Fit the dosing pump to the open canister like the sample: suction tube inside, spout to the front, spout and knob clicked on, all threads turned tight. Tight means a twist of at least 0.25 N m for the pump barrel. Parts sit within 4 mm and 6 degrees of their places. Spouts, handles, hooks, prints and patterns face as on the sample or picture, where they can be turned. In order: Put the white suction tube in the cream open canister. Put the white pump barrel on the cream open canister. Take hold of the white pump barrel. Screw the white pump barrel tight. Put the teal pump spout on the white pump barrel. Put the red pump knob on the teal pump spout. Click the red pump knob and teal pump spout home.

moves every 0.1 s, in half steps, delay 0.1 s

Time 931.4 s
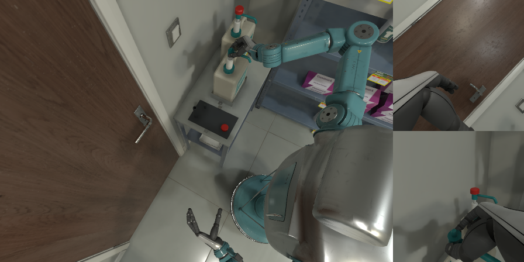C569 R527687420430570515518498598013t517527624i517567625m507545563e627646392 L496716253498493600599512503096t515512623i521394624m504394625e560706150

Rt500493500i501506500m500499502
Rt499489500i500509500m500499506
Rt498492500i498507500m500498507
Rm500499507
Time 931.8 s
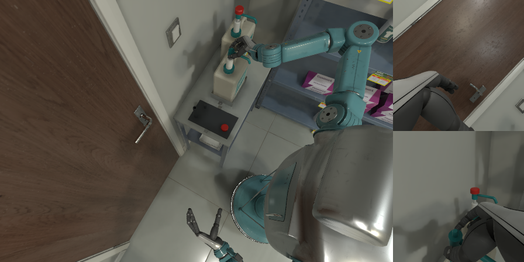C569 R527687420430570515518498598024t517520624i518574625m507544566e627646392 L496716253498493600599512503096t515512623i521394624m504394625e560706150

R500496500m499500506
R500484500
R500466500i499500500
R498444497m500500501
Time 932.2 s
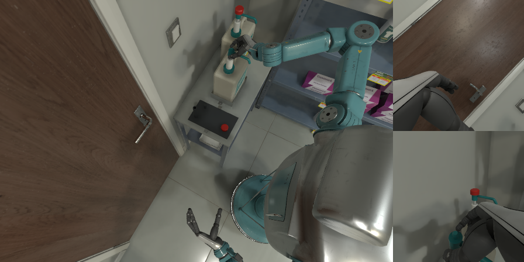C569 R527685420430570515519498598027t515517624i516576625m506543573e628646392 L496716253498493600599512503096t515512623i521394624m504394625e560706150

R491436489
R476458474500498500500
R463490459500496500500t500496500i500504500
R450526443501494502500t500490500i500510500
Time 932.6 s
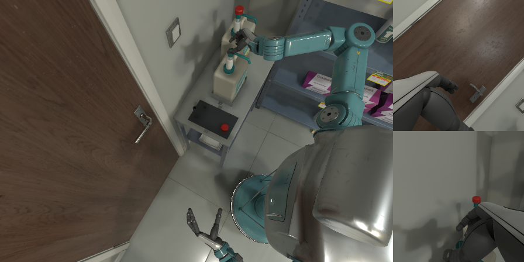C569 R524675416430570514518498598027t515517624i515576625m506543574e626648393 L496716253498493600599512503096t515512623i521394624m504394625e560706150

R448552433500492504500
R460574429500492504500
R481586433499492503500
R502596442499492503500
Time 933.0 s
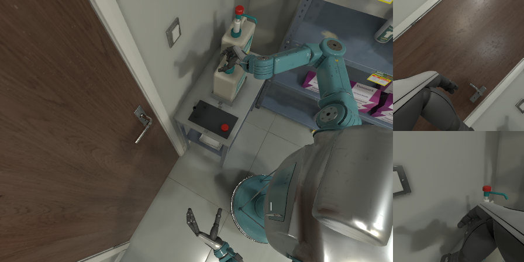C569 R514687402428569511513498599041t515508624i515586625m506543574e614667395 L496716253498493600599512503096t515512623i521394624m504394625e560706150

R515602450499492503500
R523604455499492503500
R524602457499492503500
R526602456499492503500
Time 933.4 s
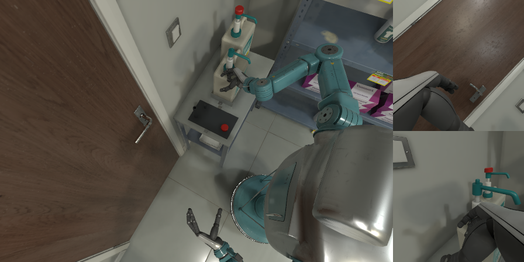C569 R518708392426567506507498600042t515507624i515586625m506543574e616672394 L496716253498493600599512503096t515512623i521394624m504394625e560706150

R525604454499492503500
R525604454499492503500e507546484
R524602457502492503500
R524602457502490503500
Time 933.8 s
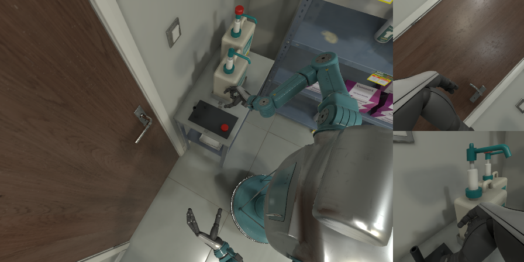C569 R523730382424566502501498600042t515507624i515586625m506543574e619681391 L496716253498493600599512503096t515512623i521394624m504394625e560706150

R524602457499492503500
R523602455499492503500
R523600455499492503500e524568452
R522592458499492503500e533570440
